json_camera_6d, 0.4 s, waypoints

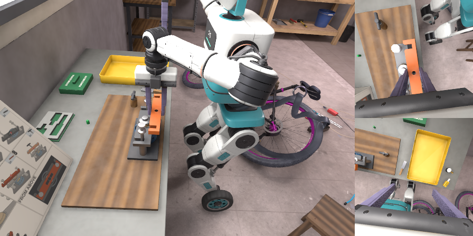R -62 -443 1017, -7 75 65, -6 -66 75, 128. L -75 -26 783, -6 76 65, 100 5 3, 36. Base. Camera 656, 7 -75 -65
{"right": {"position": [-0.062, -0.443, 1.017], "rotation": [-0.996, -0.008, -0.090, -0.062, -0.656, 0.752], "gripper": 0.128}, "left": {"position": [-0.075, -0.026, 0.783], "rotation": [0.007, -0.652, 0.758, 0.998, 0.051, 0.035], "gripper": 0.036}, "base": [0.000, 0.000, 0.000]}

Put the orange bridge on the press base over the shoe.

{"right": {"position": [-0.061, -0.443, 1.018], "rotation": [-0.996, -0.009, -0.090, -0.062, -0.656, 0.752], "gripper": 0.128}, "left": {"position": [-0.083, -0.028, 0.781], "rotation": [0.017, -0.651, 0.759, 0.998, 0.058, 0.027], "gripper": 0.025}, "base": [-0.001, 0.000, 0.000]}
